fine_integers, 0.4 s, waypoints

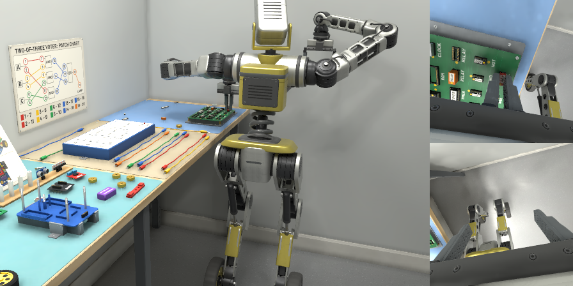R 310 -171 267, 0 -1 -100, 0 -100 1, 110. L 313 243 40, 0 0 -100, -1 -100 0, 9. Base. Camera -1747 -332 536, 91 28 -30, 30 -95 2
30951,-17097,26674,31335,-5,14,11000,31252,24260,4026,31400,-188,76,913,0,0,0

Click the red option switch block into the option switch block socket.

30944,-17091,26617,31333,-4,10,11000,31250,24268,4027,31398,-186,49,2413,-19,0,0
